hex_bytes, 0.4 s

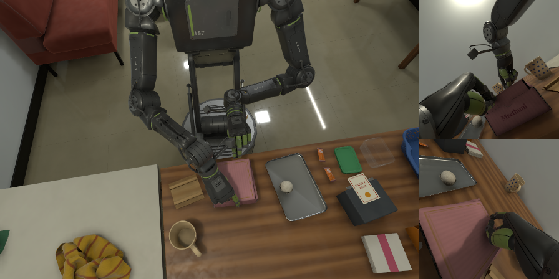R -4 825 208, -4 100 6, 58 7 -81, 0, tips 33 78 94, 29 109 122, 5 40 64, -10 37 59, -22 37 55. L 47 786 334, 8 58 -81, -6 81 58, 0, tips 14 -40 124, 23 -47 125, 6 -49 125, -10 -42 60, -22 -40 54. Base. Camera 876, -6 89 45, 100 6 0

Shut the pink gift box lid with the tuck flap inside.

8068007FF800800800FFF8008008008008008008008008008008008008008008007716728BF81D7FF806FFF800800800800800800800800800800800800800800800800800800
